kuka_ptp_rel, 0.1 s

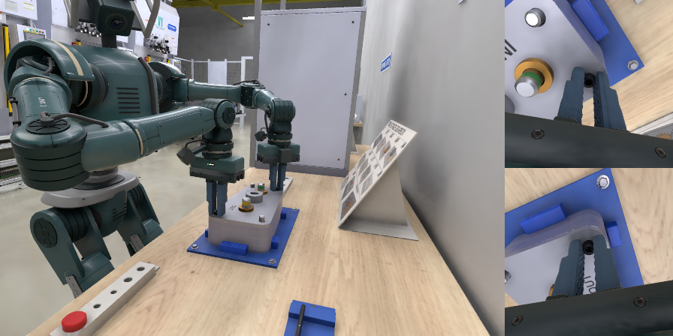R joints 66 40 -70 113 -106 100 167, 409 -147 87, 0 0 -100, -99 16 0, 12. L joints 89 23 -97 85 -90 82 -168, 498 76 86, 0 0 -100, 77 64 -1, 12. Torso joints 418. Base. Camera 655 -733 338, -27 93 -24, 96 28 3

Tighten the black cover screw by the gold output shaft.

R: PTP_REL {A1 0.05, A2 -0.08, A3 -0.02, A4 -0.14, A5 0.13, A6 0.12, A7 -0.01}
R: GRIP(0.3)
L: PTP_REL {A1 0.02, A2 -0.01, A3 -0.02, A4 -0.03, A5 0.01, A6 0.04, A7 -0.05}
L: GRIP(0.0)
